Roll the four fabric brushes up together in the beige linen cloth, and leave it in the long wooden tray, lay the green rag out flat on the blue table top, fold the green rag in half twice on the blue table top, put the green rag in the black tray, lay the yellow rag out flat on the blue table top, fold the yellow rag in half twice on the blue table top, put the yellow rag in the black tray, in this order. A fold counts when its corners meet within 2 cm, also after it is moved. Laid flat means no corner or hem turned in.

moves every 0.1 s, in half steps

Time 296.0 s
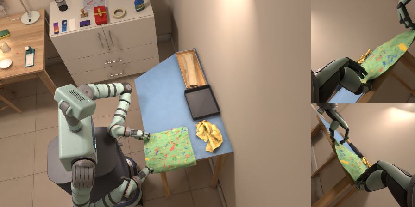C559 R458902377537586534563449559000t513532605i518541605m503541606e366896317 L451900428552586499415552502021t513479604i518446605m503446605e420871504

L494500500t500496500i500505500m500505500
L494500500499500502500t500496500i500505500m500505500
L493500502t500496500i500505500m500505500
L493500502t500496500i500506500m500505500
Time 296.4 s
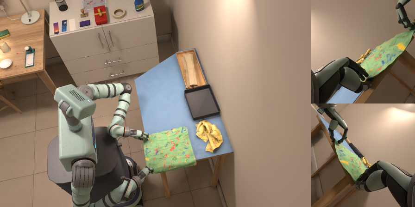C559 R458902377537586534563449559000t513532605i518541605m503541606e366896317 L450901429551586498414551502010t513475604i518452606m503452605e419872504

L494500500t500496500i500506500m500505500
L494500500502500501500t500496500i500506500m500505500
L494500500t500496500i500506499m500506500
L494500500t500496500i500506498m500506500
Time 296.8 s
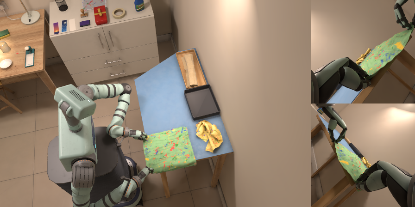C559 R458902377537586534563449559000t513532605i518541605m503541606e366896317 L449901429551586499414551502001t513471605i518458606m503458606e418873503

Lt500495500m500505499
Lt500494500m500504499
Lt500495498i499502499
Lt500490497i499506498m501505498
Lt501487496i498508497m501506497
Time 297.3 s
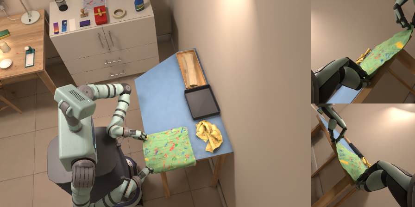C559 R458902377537586534563449559000t513532605i518541605m503541606e366896317 L449901429551586499414551502000t513471605i518458605m503460606e418873503

Lt501487496
Li499508497
R503494503499500504500 L504494501499500504500
R511488504496500507500 L512488502500498508500
